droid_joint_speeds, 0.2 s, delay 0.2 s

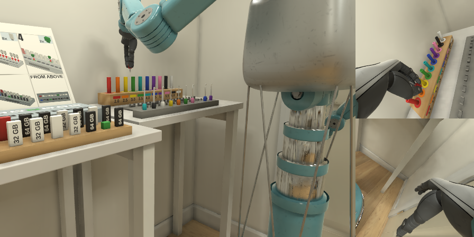R joints -33 12 -3 78 -7 -1 19, 151 -290 570, 1 0 -100, 100 1 1, 96, tips 15 -12 123, 21 106 124, 4 106 125. L joints 36 36 -15 97 45 -78 -1, 553 302 958, 2 -1 -100, -94 33 -2, 4, tips 15 -38 124, 24 -57 125, 6 -57 125. Torso joints 348. Base. Camera -417 802 962, 78 -59 -19, -60 -80 2

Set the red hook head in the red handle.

[0.00, 0.00, 0.00, 0.00, 0.00, 0.00, 0.00, 0.00, 0.000, 0.000, 0.000, 0.000, 0.000, 0.000, 0.000, 0.000, 0.000, 0.19, 0.00, 0.02, -0.50, 0.03, 0.17, -0.26, 1.00, 0.000, 0.000, 0.000, 0.000, 0.000, 0.000, 0.000, 0.000, 0.000, 0.000, 0.000, 0.000, 0.00]
